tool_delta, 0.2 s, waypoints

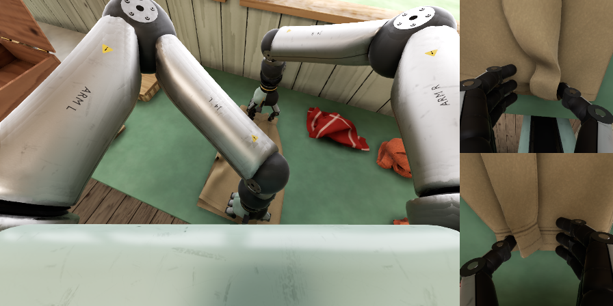R 137 583 515, 0 100 0, -94 0 35, 56, tips 0 -38 145, 23 35 147, 0 36 147, -23 35 147. L 54 584 113, 0 100 0, 94 0 -35, 55, tips 0 37 145, 23 -35 147, 0 -35 146, -23 -35 147. Base. Head 0 60. Camera 621, 0 87 49, 100 0 0

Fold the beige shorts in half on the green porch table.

R500494500t500499500i500500500m500500500r500500500 L500507500499500500501t500501500i500500500m500500500r500500500 B500500500
